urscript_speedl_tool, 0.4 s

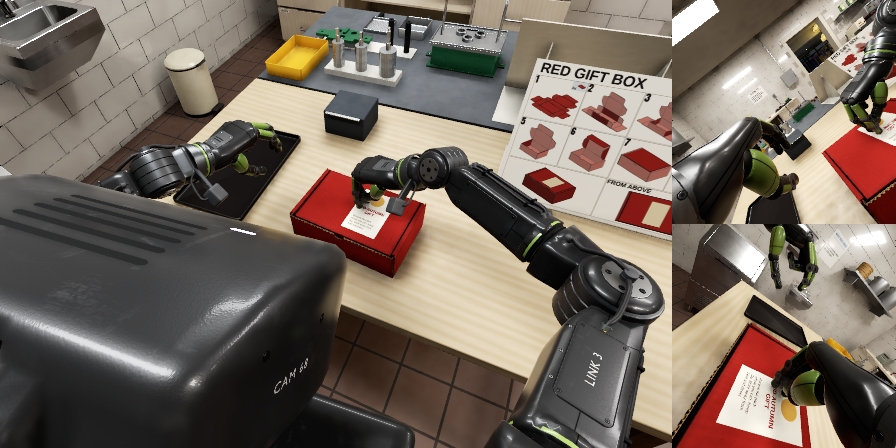R 22 609 562, -21 97 16, -76 -26 59, 0, tips 16 56 119, 25 45 124, 5 40 119, -10 43 56, -22 42 51. L -164 508 594, 36 82 45, -53 57 -63, 36, tips 15 -21 124, 23 -72 125, 6 -73 125, -10 -41 66, -22 -39 59. Base. Camera 1549, -4 77 64, 100 5 0

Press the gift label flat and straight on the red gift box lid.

speedl(in_tool([-0.072, 0.014, -0.012, 0.00, 0.00, 0.00]), a=5) # right
rq_move(255) # right
set_thumb([0.000, 0.000, 0.000]) # right
set_index([0.000, 0.000, 0.000]) # right
set_middle([0.000, 0.000, 0.000]) # right
set_ring([0.000, 0.000, 0.000]) # right
set_little([0.000, 0.000, 0.000]) # right
speedl(in_tool([0.000, 0.000, 0.000, 0.00, 0.00, 0.00]), a=5) # left
rq_move(159) # left
set_thumb([0.000, 0.000, 0.000]) # left
set_index([0.000, 0.000, 0.000]) # left
set_middle([0.000, 0.000, 0.000]) # left
set_ring([0.000, 0.000, 0.000]) # left
set_little([0.000, 0.000, 0.000]) # left
set_base([0.000, 0.000, 0.000])
